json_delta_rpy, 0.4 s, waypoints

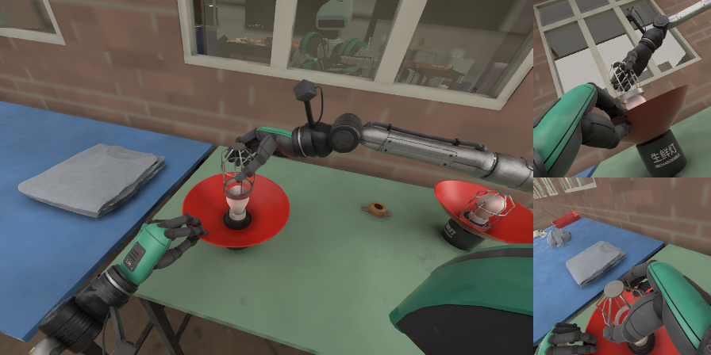R 498 -208 240, 15 78 -61, 98 -18 0, 63, tips 15 3 125, 21 79 125, 4 84 125, -13 82 122, -27 81 110. L 459 -106 116, 29 -88 -38, -21 33 -92, 0, tips 15 -42 123, 24 -51 125, 6 -54 124, -10 -43 56, -22 -42 51. Base. Head -32 28. Camera 153 -48 489, 66 -46 -59, -52 -85 9

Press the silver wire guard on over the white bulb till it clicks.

{"right": {"position": {"x": -0.5, "y": 1.0, "z": -40.0}, "rotation": {"roll": -0.1, "pitch": 0.1, "yaw": 0.0}, "grip": 0.50, "thumb": {"thumb_x": 0.6, "thumb_y": 30.8, "thumb_z": -2.0}, "index": {"index_x": -0.1, "index_y": -13.0, "index_z": -1.7}, "middle": {"middle_x": -0.2, "middle_y": -7.4, "middle_z": -1.2}, "ring": {"ring_x": 1.5, "ring_y": -6.3, "ring_z": -0.5}, "little": {"little_x": 0.0, "little_y": 0.6, "little_z": 0.0}}, "left": {"position": {"x": 0.2, "y": 0.1, "z": 0.0}, "rotation": {"roll": -0.3, "pitch": -0.2, "yaw": 0.0}, "thumb": {"thumb_x": 8.1, "thumb_y": -36.2, "thumb_z": -21.9}, "index": {"index_x": -8.1, "index_y": 25.8, "index_z": -15.1}, "middle": {"middle_x": -2.0, "middle_y": 22.9, "middle_z": -16.4}, "ring": {"ring_x": -0.1, "ring_y": -0.3, "ring_z": -0.3}, "little": {"little_x": 0.4, "little_y": 0.0, "little_z": 0.0}}, "base": {"forward": 0.1, "left": -0.1, "turn_left": 0.0}, "head": {"pan": 0.1, "tilt": 0.0}}
